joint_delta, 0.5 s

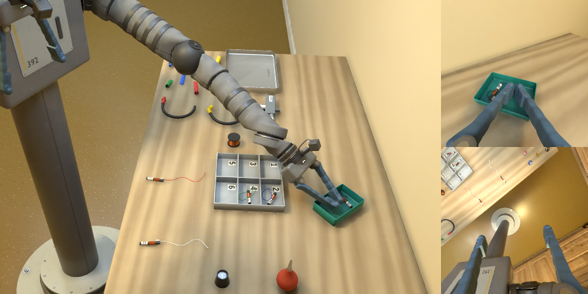R joints 129 52 -83 119 -103 141 -160, 330 -220 457, 0 0 -100, 1 -100 0, 124. L joints 66 9 -78 27 -156 21 34, 898 179 34, 86 -6 -51, -15 -98 -14, 2. Camera 1040 -730 944, -37 67 -64, 86 50 3

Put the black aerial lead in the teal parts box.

L505541499589456557524511
